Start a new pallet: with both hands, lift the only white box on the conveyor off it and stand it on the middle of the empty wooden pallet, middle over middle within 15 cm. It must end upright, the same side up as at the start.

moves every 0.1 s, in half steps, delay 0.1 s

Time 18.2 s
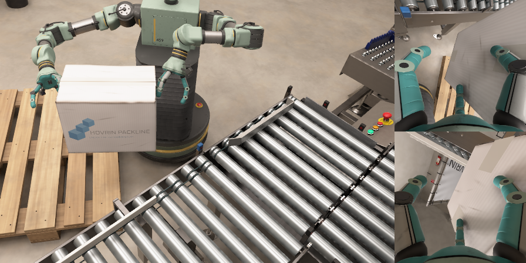C546 R378729505536518408593496536134t500425646i565538646m435537646e346732629 L483724512473576441459435435119t500569647i559466647m444466647e567684562

R450572548497506495500i493527494 L380570506497520505500m459505484
R452576549495508495500 L382574506497520505500t500518495m459505484
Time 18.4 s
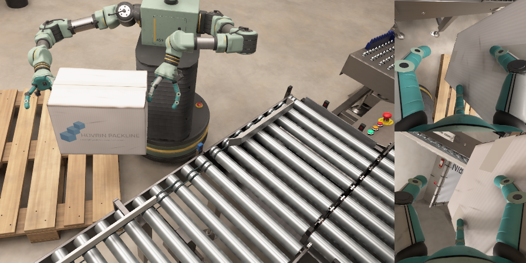C546 R369736509533518407595496532135t500425646i565539646m435537646e345733635 L475732512470576442457435437119t500568647i559466647m443465647e561688559

R454580549495508495500m486537481 L382578506497520505500m458506484
R456584548495510495500 L383580508497520505500
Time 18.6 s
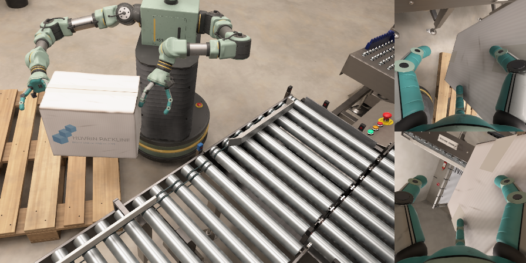C546 R360746514528518406596496528135t500425646i566539646m436538646e345735641 L466741512467576444453435440119t500568647i559466647m443465646e555694556

R460586548497510495500i491525495m485537482 L383580508496522507500e410566480
R462588551497510495500 L385582509498522508500t500520495m458506484e411572484
